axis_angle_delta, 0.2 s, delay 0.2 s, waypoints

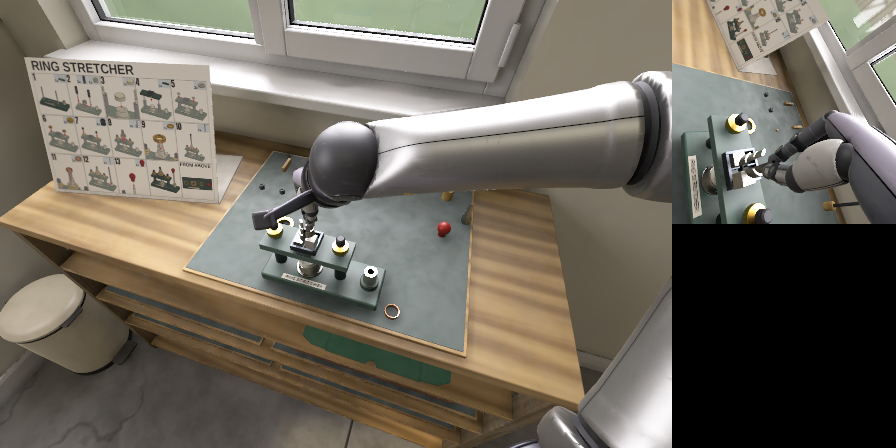R 451 -45 989, 3 4 -100, 99 13 4, 0, tips 12 32 105, 14 44 106, 6 37 56, -8 35 50. Base. Head -12 49. Camera 127 -18 1337, 65 -14 -75, -21 -98 0

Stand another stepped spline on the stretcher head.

position: 0.4 0.0 -0.4; rotation: 0.11 -0.94 0.32 1.5; thumb: 0.2 0.9 -0.3; index: 0.1 -0.5 -0.1; middle: 0.0 0.0 0.1; ring: 0.0 0.0 0.0
base: 0.0 -0.1 0.0
head: -0.2 0.0
